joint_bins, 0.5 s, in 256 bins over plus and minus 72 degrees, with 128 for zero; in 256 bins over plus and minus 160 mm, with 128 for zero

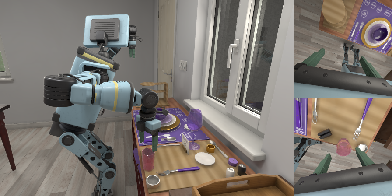R joints 103 116 -86 122 -89 80 -16, 251 -560 133, 0 1 -100, 38 -92 -1, 77. L joints 159 50 -86 107 131 -115 68, 354 245 470, 0 0 -100, 0 -100 0, 110. Torso joints 414. Base. Camera 79 -1151 524, 27 92 -29, 96 -28 -1

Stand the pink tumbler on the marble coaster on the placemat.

126 127 123 127 125 122 128 178 128 128 128 128 128 128 128 255 128 128 128 128
